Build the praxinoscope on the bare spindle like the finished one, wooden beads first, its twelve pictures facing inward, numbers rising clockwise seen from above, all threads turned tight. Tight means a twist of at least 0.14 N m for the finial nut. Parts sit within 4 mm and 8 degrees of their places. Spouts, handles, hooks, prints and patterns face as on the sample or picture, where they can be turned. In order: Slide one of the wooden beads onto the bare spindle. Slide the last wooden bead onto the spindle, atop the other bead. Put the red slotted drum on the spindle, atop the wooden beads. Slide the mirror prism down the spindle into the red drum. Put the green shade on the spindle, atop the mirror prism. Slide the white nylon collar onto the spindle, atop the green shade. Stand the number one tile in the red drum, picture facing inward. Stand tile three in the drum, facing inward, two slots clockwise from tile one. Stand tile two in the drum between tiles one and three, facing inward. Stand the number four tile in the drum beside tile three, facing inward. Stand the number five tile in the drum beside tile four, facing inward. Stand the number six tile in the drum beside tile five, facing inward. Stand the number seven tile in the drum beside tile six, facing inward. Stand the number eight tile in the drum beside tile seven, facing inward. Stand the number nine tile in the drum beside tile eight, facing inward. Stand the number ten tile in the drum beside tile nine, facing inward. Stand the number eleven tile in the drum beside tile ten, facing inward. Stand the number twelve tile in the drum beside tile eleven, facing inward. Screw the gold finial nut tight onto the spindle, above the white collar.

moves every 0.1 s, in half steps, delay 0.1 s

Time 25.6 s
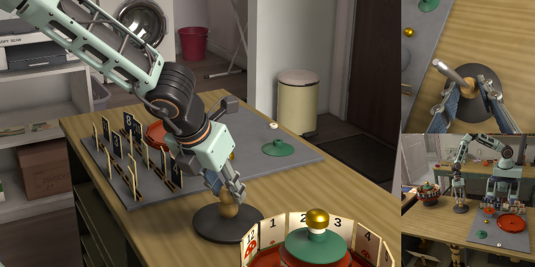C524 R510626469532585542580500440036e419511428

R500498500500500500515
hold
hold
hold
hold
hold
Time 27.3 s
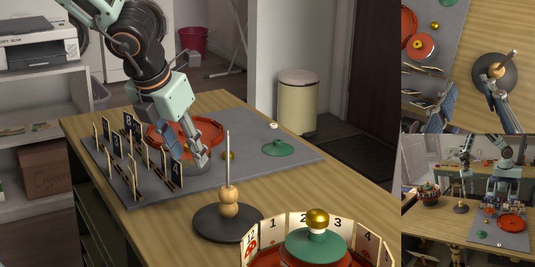C524 R490609478526590534580500439046e408487441

R452504595490500510500
R452504595490500510500
R451504596490500510500
R452504598488500508500
R455506598490500507500
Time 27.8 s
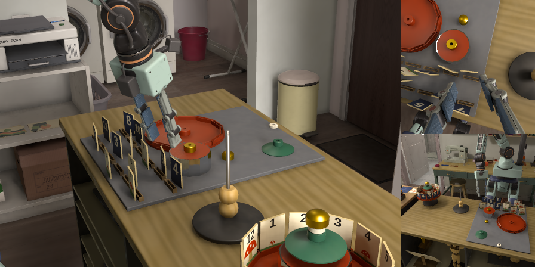C524 R477610505519595525579500439046e411477465

R462508602490500507500
R473512603490500510500
R490516603490498510500
R509524602491498508500
R526528600490500507500
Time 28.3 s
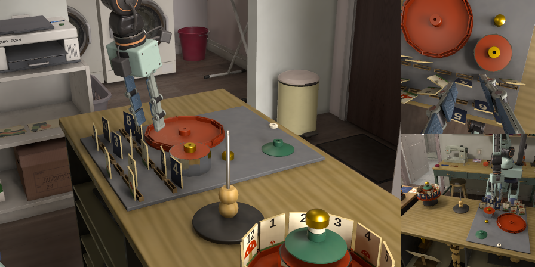C524 R469613532512598515579500439046e415476490

R537530597490500507500e556554571
R544532596490500507500
R546532589490500507500
R545530585491500505500
R539528576493500504500
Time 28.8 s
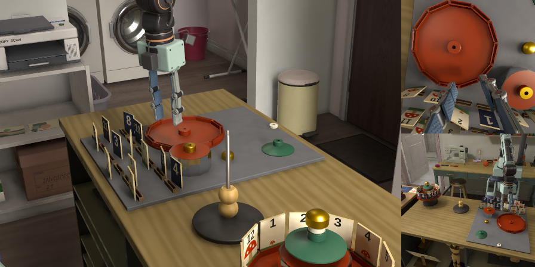C524 R479621558504600505579500439046e430491510

R531522559496500504500
R522514543497500503500
R514508526
hold
hold
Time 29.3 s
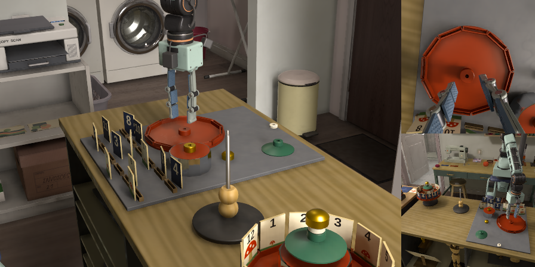C524 R486626573500600500579500439046e436505522

R501498499500500500500
hold
hold
R501514504
R503530506
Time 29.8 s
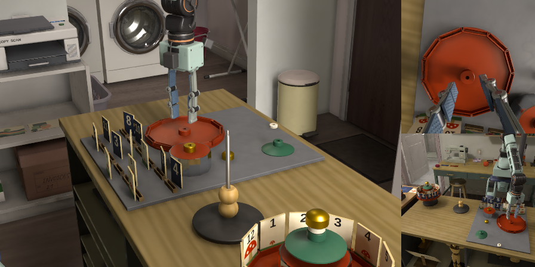C524 R487626573500600500579500439046e436505522

R503538503
R500536500
R500528500
R500522500
hold
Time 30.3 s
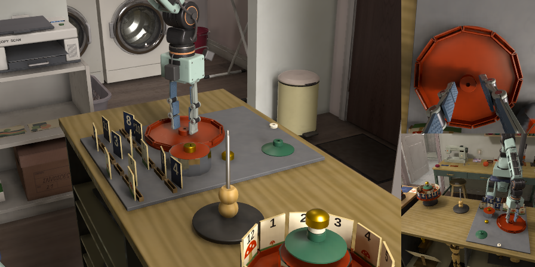C524 R487635574500600500579500439046e439511524

hold
hold
R500502500500500500477
hold
hold
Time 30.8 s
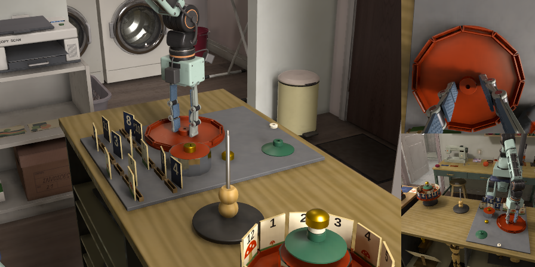C524 R487636574500600500579500439045e439511525

hold
hold
hold
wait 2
R500482500
R499460499
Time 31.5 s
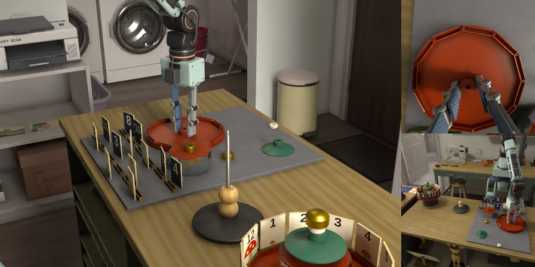C524 R487636573500600500579500439031e439512525

R502432493
R505414482
R511408459
R514416437
R517424425
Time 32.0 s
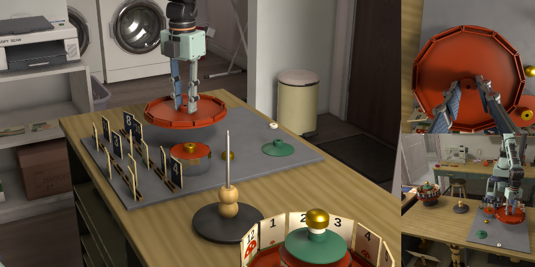C524 R489616567500600500579500439031e434500519

R518426420
R517428420
R519428418
R518428420
R518430420
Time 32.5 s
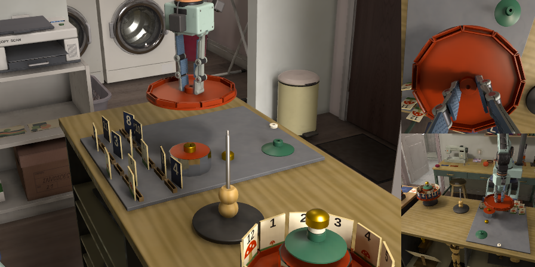C524 R493597545500600500579500439031e428488504

R519430418500498500500
R520436414
R522448407
R522464402
R524482397e498498455
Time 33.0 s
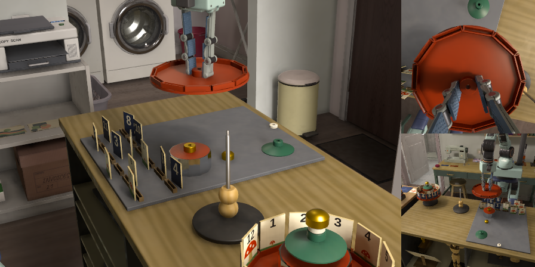C524 R499580521500600500580500440031e422481492

R525498396
R525510393
R522516399
R524518397
R524518397
